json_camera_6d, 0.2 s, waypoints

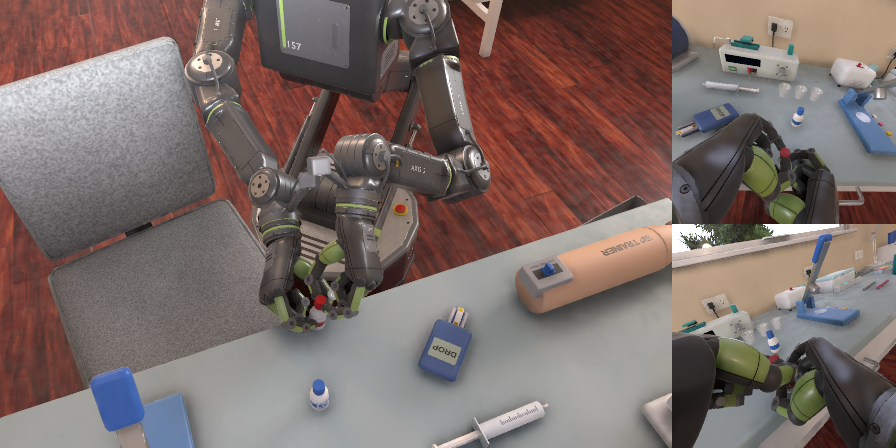R -20 144 805, 65 76 6, -54 52 -66, 8, tips 18 30 106, 18 62 108, 6 45 63, -10 43 56, -22 42 51. L -24 118 782, -59 75 29, -59 -65 48, 4, tips 18 -33 107, 18 -59 108, 6 -45 63, -10 -43 56, -22 -42 51. Camera 720, -1 -65 -76
{"right": {"position": [-0.020, 0.144, 0.805], "rotation": [0.534, -0.396, -0.747, -0.542, 0.517, -0.662], "gripper": 0.008, "thumb": [0.018, 0.030, 0.106], "index": [0.018, 0.062, 0.108], "middle": [0.006, 0.045, 0.063], "ring": [-0.010, 0.043, 0.056], "little": [-0.022, 0.042, 0.051]}, "left": {"position": [-0.024, 0.118, 0.782], "rotation": [-0.551, -0.115, -0.827, -0.591, -0.646, 0.483], "gripper": 0.004, "thumb": [0.018, -0.033, 0.107], "index": [0.018, -0.059, 0.108], "middle": [0.006, -0.045, 0.063], "ring": [-0.010, -0.043, 0.056], "little": [-0.022, -0.042, 0.051]}}

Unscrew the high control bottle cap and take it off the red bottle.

{"right": {"position": [-0.020, 0.145, 0.806], "rotation": [0.533, -0.396, -0.747, -0.543, 0.517, -0.662], "gripper": 0.000, "thumb": [0.017, 0.039, 0.103], "index": [0.020, 0.051, 0.103], "middle": [0.006, 0.045, 0.063], "ring": [-0.010, 0.044, 0.056], "little": [-0.021, 0.042, 0.051]}, "left": {"position": [-0.024, 0.118, 0.782], "rotation": [-0.553, -0.113, -0.826, -0.589, -0.648, 0.483], "gripper": 0.000, "thumb": [0.018, -0.039, 0.104], "index": [0.019, -0.051, 0.104], "middle": [0.006, -0.045, 0.063], "ring": [-0.010, -0.043, 0.056], "little": [-0.021, -0.041, 0.051]}}
